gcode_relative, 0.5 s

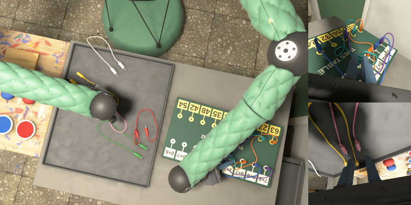R 645 -172 68, -27 -45 -85, 85 -52 1, 26. L 873 352 90, -28 86 -43, 95 31 0, 10. Base. Camera 801 86 1137, -13 0 -99, -1 100 0

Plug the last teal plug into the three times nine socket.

T2 G91 G1 X1.7 Y7.3 Z0.5 A0.0 B0.0 C0.0 S0.0
